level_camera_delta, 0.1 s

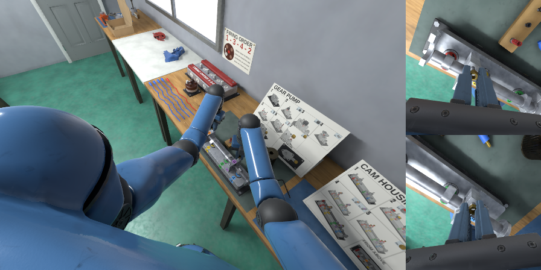R 171 711 445, 0 100 0, 99 0 -17, 12. L 54 710 620, -1 100 0, 82 0 -58, 12. Base. Camera 846, 0 78 62, 100 0 0

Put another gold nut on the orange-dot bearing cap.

R499501499500500500488 L500502500501500500488 B500500500
